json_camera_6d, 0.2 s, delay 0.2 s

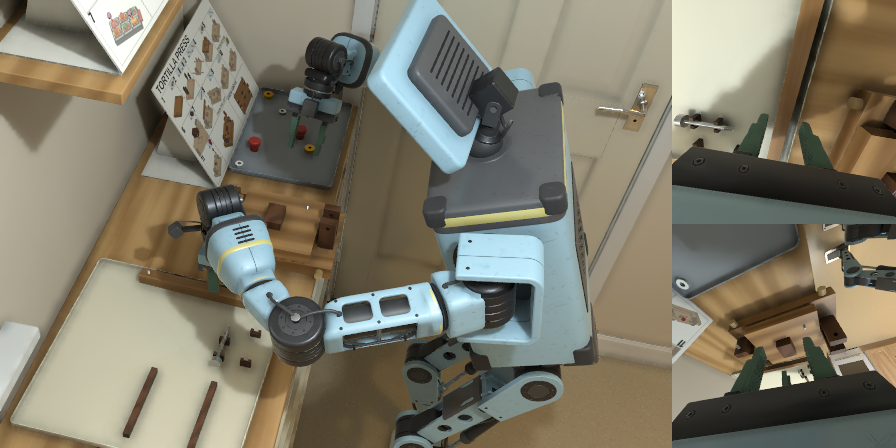R -71 -175 1868, -24 91 33, 94 30 -15, 52. L -244 111 1712, -11 71 70, 23 -67 71, 44. Base. Camera 1380, 10 -70 -71
{"right": {"position": [-0.071, -0.175, 1.868], "rotation": [0.236, -0.276, 0.932, 0.941, 0.303, -0.149], "gripper": 0.052}, "left": {"position": [-0.244, 0.111, 1.712], "rotation": [-0.968, -0.237, 0.088, 0.228, -0.668, 0.709], "gripper": 0.044}, "base": [0.000, 0.000, 0.000]}

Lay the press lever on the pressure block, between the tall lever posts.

{"right": {"position": [-0.055, -0.207, 1.881], "rotation": [0.255, -0.215, 0.943, 0.930, 0.322, -0.178], "gripper": 0.052}, "left": {"position": [-0.244, 0.112, 1.712], "rotation": [-0.967, -0.237, 0.088, 0.228, -0.668, 0.708], "gripper": 0.044}, "base": [0.000, 0.000, 0.000]}
